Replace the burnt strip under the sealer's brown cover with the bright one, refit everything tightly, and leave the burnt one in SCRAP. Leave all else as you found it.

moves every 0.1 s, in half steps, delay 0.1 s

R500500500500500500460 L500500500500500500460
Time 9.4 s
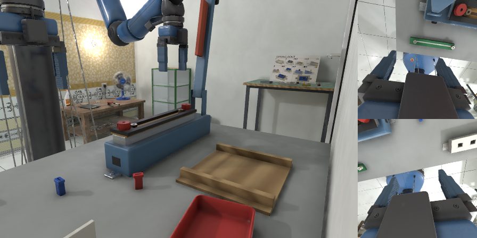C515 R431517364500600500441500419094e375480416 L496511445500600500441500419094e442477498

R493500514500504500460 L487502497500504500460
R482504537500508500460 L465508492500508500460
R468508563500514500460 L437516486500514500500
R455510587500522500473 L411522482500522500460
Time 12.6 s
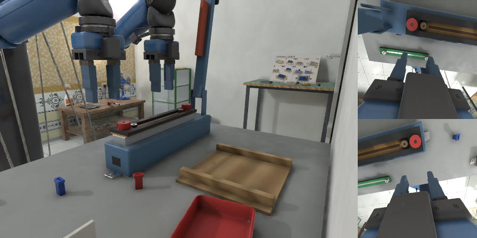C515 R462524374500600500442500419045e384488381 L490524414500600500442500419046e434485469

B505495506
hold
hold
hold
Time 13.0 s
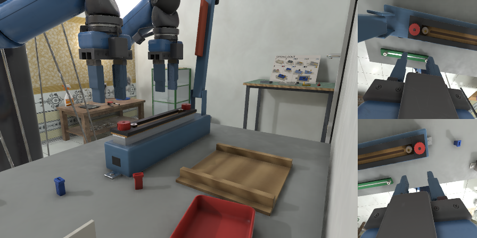C515 R464523373500600500443500418045e388488378 L492523414500600500443500418046e435485466

hold
hold
R504502493500520500500 L507502496500520500500
R507502488500542500500 L511502495500542500500
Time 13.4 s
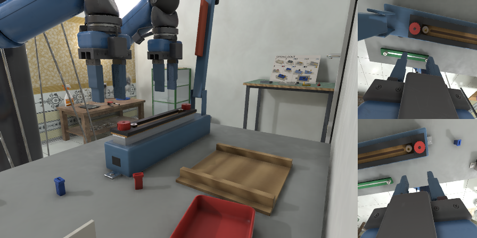C515 R464523373500600500441500419045e388488378 L492524414500600500441500419046e435485467

R510504483500568500500 L518502496500568500500
R513506478500588500500 L523504494500588500500
R514506474500594500500 L525506492500594500500
R514506474500590500500 L528506489500592500500
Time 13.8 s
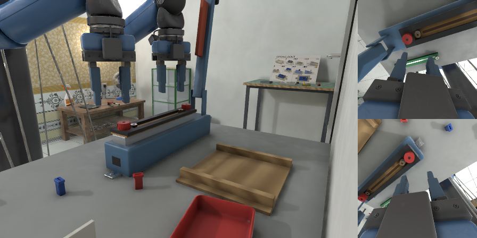C515 R467525369500600500407500463045e390488378 L496525413500600500407500463046e438484465

R524510472500570500500 L536508487500572500500
R530514470500548500500 L540514486500548500500
R528522479500526498500 L534524488500524500500
R520530487 L522530491
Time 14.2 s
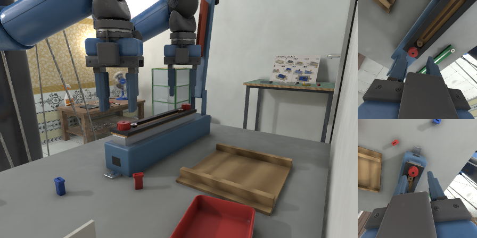C515 R472527363500600500400500510045e396488377 L504527410500600500401500510046e443482461

R509530494 L509530496
R500526498 L500524500500500498500
R496514501 L499514502
hold
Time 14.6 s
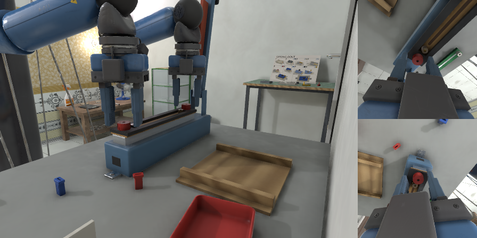C515 R474533362500600500401500511045e397488377 L506533409500600500401500511046e445481460

hold
hold
R500500500500500500469 L500500500500500500469
R500500500
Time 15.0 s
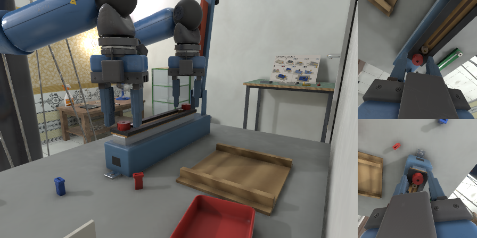C515 R474534362500600500401500511045e396488377 L506534409500600500401500511046e445481460

hold
hold
hold
hold
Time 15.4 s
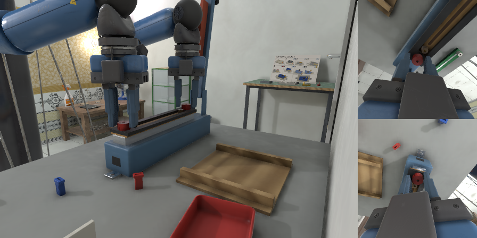C515 R474534362500600500401500511024e396488377 L506534409500600500401500511027e445481460

hold
hold
R502500500500492500500 L502500500500492500500
R502500500500452500500 L502500500500450500500
R502500500500408500500 L502500500500406500500
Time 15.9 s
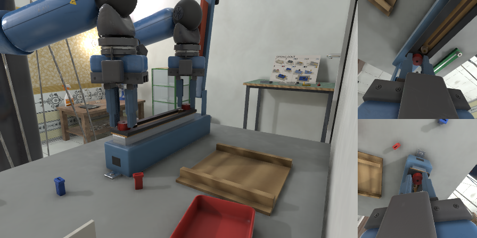C515 R474534362500600500401500511023e396488377 L506534409500600500401500511023e445481460

R500500500500390500500 L502500500500390500500
R500500500500386500500 L500500500500388500500
R500500500500386500500 L500498500500386500500
R500498500500386500500 L500498498500386500500
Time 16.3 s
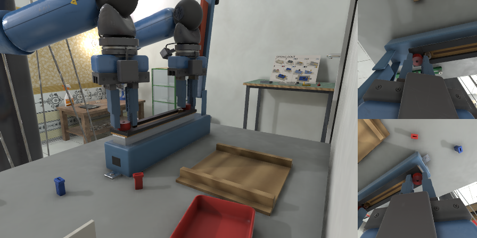C515 R474534362500600500423500436023e397488377 L506534409500600500423500437023e445481460

R500498498500386500500 L500498498500388500500
R500498498500388500500 L500498498500388500500
R500498498500388500500 L500498498500388500500
R500498498500386500500 L499498496500386500500
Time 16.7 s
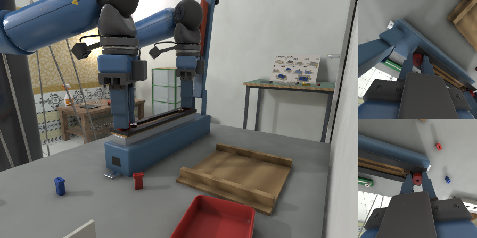C515 R474534362500600500488500401023e397488377 L507534409500600500488500401023e445481460

R499498496500386500500 L499498496500386500500
R499498496500386500500 L499498496500386500500
R499498496500388500500 L499498496500388500500
R499498496500388500500 L499498494500388500500
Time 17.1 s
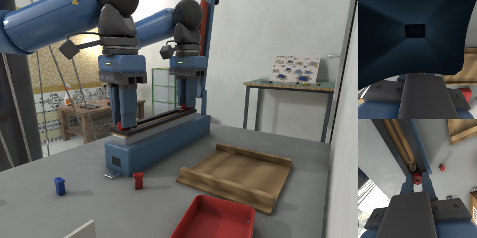C515 R474534362500600500576500435023e397488377 L506534410500600500576500435023e445481460

R501498496500386500500 L501498494500386500500
R501498496500386498500 L501498494500386500500
R501498496500386498500 L501498494500386498500
R501498496500396498500 L502498493500396498500
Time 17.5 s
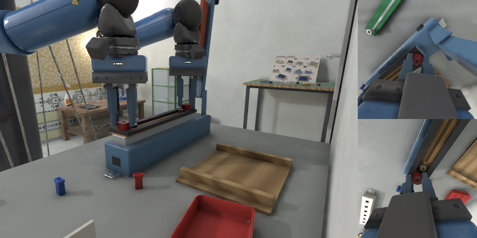C515 R474534362500600500599500517023e397488377 L506534410499600500599500517023e445481460

R503498495500436498500 L502498493500436498500
R503498495500478498500 L502498493498478499500
hold
hold
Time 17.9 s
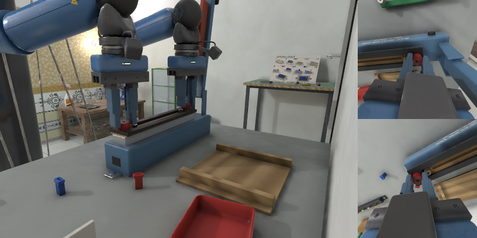C515 R474534362500600500578500563023e397488377 L506534410500600500578500563023e445481460

R500500498500500500500 L500500498500500500500
hold
hold
hold
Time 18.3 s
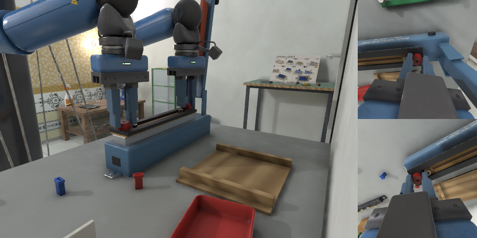C515 R474534362500600500578500563023e396488377 L506534410500600500578500563023e445481460

R500500500500500500500 L500500500500500500500
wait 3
R500500498500502500510 L500500498500502500510
R501500498500504500509 L501500498500504500509
R501500498500514500500 L501498496500514498500
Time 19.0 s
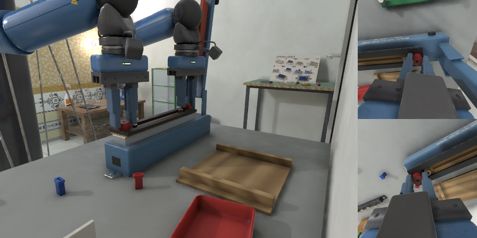C515 R474534362500600500578500563023e396488377 L506534410500600500578500563023e445481460

R501500498500554498500 L501500496500554498500
R501498498500592500500 L500500500500594500500
R500498500500608500500 L500500502500608502500
R500500502498612500500 L500500502500610500500
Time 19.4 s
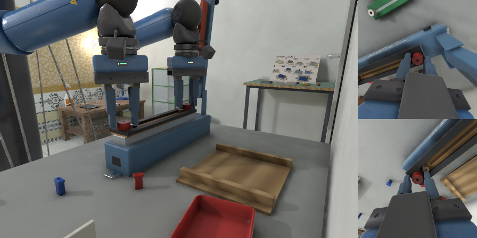C515 R474534362500600500596500528032e397488377 L506534409500600500596500527032e445481460

R499500502500612500500 L500500500498612500500
R500500500500612500500 L500500500500612500500
R500500500500612500500 L500500500500612500500
R500500500500612500500 L498500500500614500500
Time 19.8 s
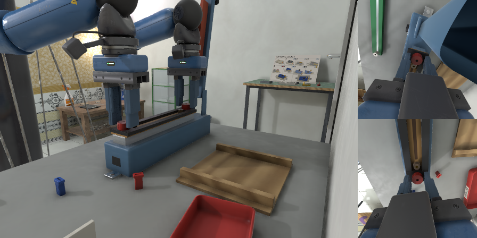C515 R474534362500600500584500445032e397488377 L506534409500600500584500445032e445481460

R500500500500612500500 L500500500500612500500
R500500500500614500500 L500500500500612500500
R500500500500612500500 L500500500500612500500
R500500500500612500500 L499500502500612500500
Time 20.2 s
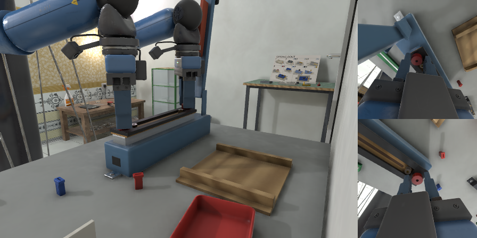C515 R474534362500600500512500401032e397488377 L506534409500600500512500401032e445481460

R500500500500612500500 L500498502500612500500
R498500500500612500500 L500498500500614500500
R500500500500612500500 L500500500502614500500
R500500500500612500500 L498502500502612500500
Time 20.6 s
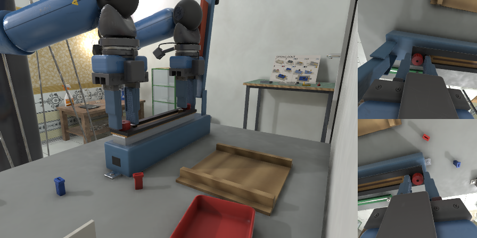C515 R474534362500600500433500426032e397488377 L506534409500600500432500427032e445481460

R500500502500612500500 L500500500500612500500
R500500502500606498500 L500500500500604500500
R500498500500566498500 L500500500500564500500
L500500500500522500500
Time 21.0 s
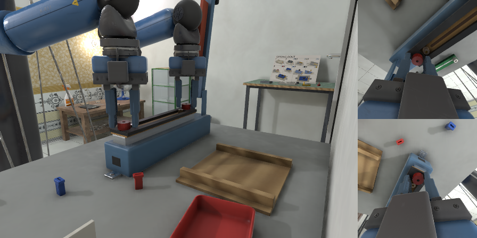C515 R474534362500600500400500502032e397488377 L506534409500600500400500502032e445481460

L500498500
hold
hold
hold
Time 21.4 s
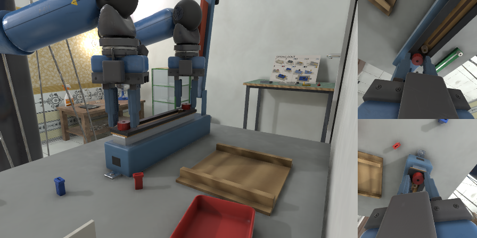C515 R474534362500600500401500511032e396488377 L506534409500600500401500511032e445481460

R500500500500498500488 L500500500500496500488
R500500500500488500500 L500500500500486500500
R500500500500448500500 L500500500500448500500
R500500500500408500500 L500498500500408500500
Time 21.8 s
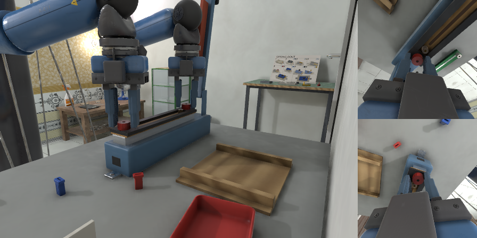C515 R474534362500600500400500501032e396488377 L506534409500600500400500501032e445481460

R498498500500392500500 L500498500500392500500
R502498500500388500500 L500498500500388500500
R500498500500386500500 L500498500500388500500
R500498500500388500494 L500498500500388500494
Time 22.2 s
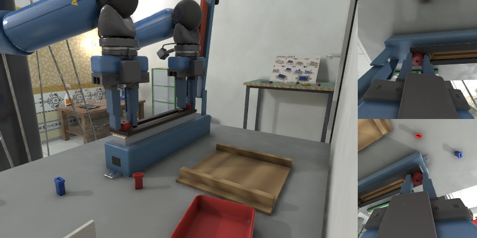C515 R474534362500600500432500427025e396488377 L506534409500600500432500427025e445481460

R500498500500388500500 L500498500500386500500
R500498500500386500500 L500498500500386500500
R500498500500388500500 L500498500500388500500
R500498500500388500500 L500498500500388500500
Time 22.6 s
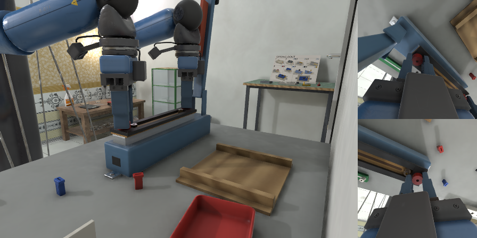C515 R474534362500600500512500401025e396488377 L506534409500600500511500401025e445481460

R500498500500388500500 L500498500500388500500
R500498500500386500500 L500498500500388500500
R500498500500388500500 L500498500500388500500
R500498500500388500500 L500498500500388500500
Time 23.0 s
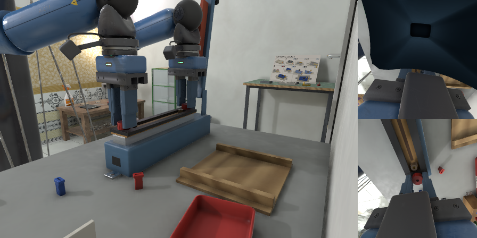C515 R474534362500600500583500444025e396488377 L506534409500600500583500444025e445481460

R502498500500388500500 L500498500500386500500
R502498500500388500500 L500498500500388500500
R502498500500386500500 L500498500500388500500
R502498500500396500500 L500498500500396500500
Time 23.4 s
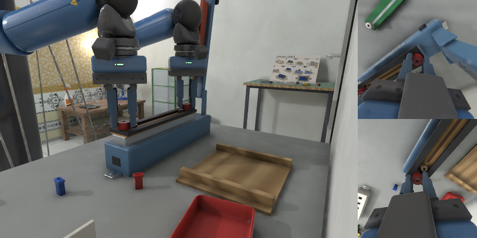C515 R474534362500600500599500517025e396488377 L506534409500600499599500517025e445481460

R502498500500436500500 L500498500500436500500
R502498500500478500500 L500498500500478500500
hold
hold
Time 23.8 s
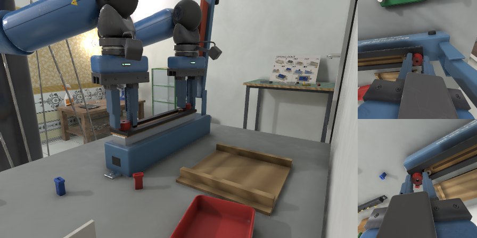C515 R474534362500600500578500563025e396488377 L506534409500600499578500562025e444481460

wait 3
L500496500
hold
hold
R502498500500504500510 L500496500500502500510
R502498500500514500507 L500496500500512500507
R502498500498552500500 L500496500500552500500
R502498500498594500500 L500496500500592500500
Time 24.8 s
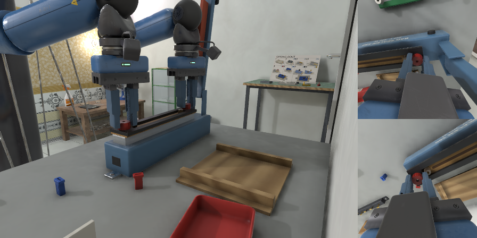C515 R474534362500600500584500555032e397488377 L506534409500600499584500554025e444481460

R498500500500610500500 L500496500500610500500
R498500500500612498500 L498500500502612500500
R500500500500612500500 L498500500500612500500
R500500500500612500500 L500500500500612500500
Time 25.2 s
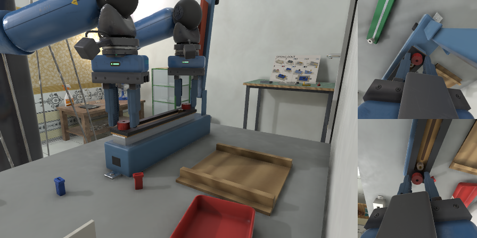C515 R474534362500600500597500475032e397488377 L506534409500600500597500475032e445481460

R500500500500612500500 L500500502500612500500
R500498500500612500500 L500500500500612500500
R500498500500612500500 L500500500500612500500
R500500500500612500500 L500500500500612500500
